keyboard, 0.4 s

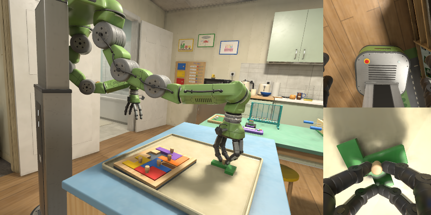R 274 293 645, 0 100 0, -62 0 79, 10, tips 19 -13 146, 18 13 146, -18 7 146, -18 -5 146. L -182 283 1237, 0 100 0, 66 0 -76, 126, tips 18 74 147, 18 -74 147, -18 -74 147, -18 74 147. Base. Camera 331, 1 17 99, 100 -7 0

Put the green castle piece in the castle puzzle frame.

R> r14 x10 thumb 0 2 -1 index 0 -2 -1 middle 0 -3 -2 ring 0 2 -1
